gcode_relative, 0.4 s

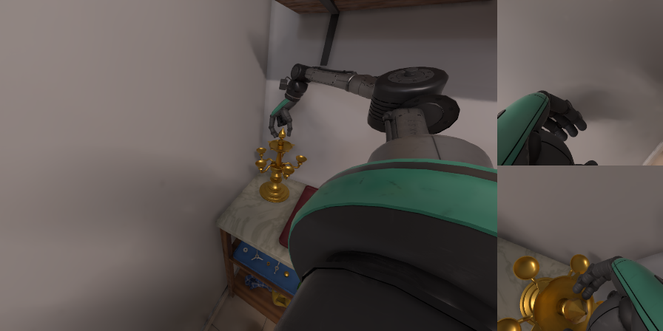R 410 -614 323, -35 6 -93, 93 5 -35, 45, tips 15 17 124, 24 76 125, 6 77 125, -10 40 66, -22 39 59. L 268 230 -13, -3 4 -100, -100 5 3, 39, tips 15 -20 124, 21 -74 125, 4 -74 126, -12 -75 122, -28 -76 109. Base. Head -46 34. Camera 70 -64 603, 57 -59 -57, -72 -70 1

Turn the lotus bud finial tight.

T1 G91 G1 X1.0 Y1.7 Z-0.6 A0.1 B0.3 C48.6 S44.7
